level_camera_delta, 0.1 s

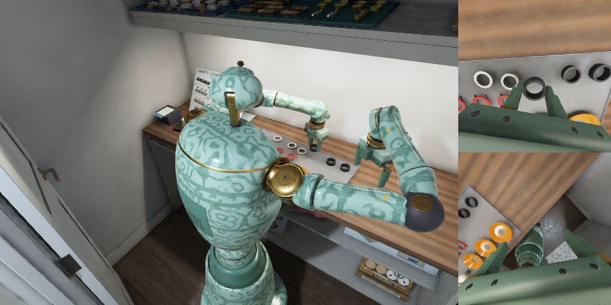R 406 685 680, -1 100 -1, 28 -1 -96, 110. L 330 861 1058, 0 100 1, 50 1 -86, 42. Base. Camera 1772, -7 63 78, 99 10 0

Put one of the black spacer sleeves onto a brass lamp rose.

R500500500 L465479518499496501497 B500500500
